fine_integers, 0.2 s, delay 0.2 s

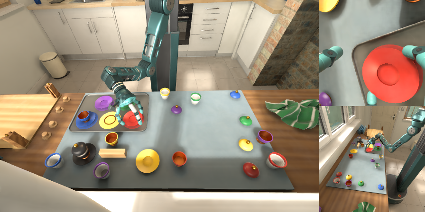R 526 -147 56, 37 30 -88, -68 -55 -47, 109, tips 0 -61 152, 55 32 152, -54 31 152. Base. Camera 947 -1 628, -66 -3 -75, -1 100 -4
52583,-14722,5650,-24185,11531,-2873,10888,0,-6134,15245,5543,3200,15240,-5446,3144,15243,0,0,0

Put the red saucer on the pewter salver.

52594,-14737,5247,-24191,11538,-2887,10743,0,-7134,15245,5122,2938,15432,-5111,3003,15441,-4,0,-4
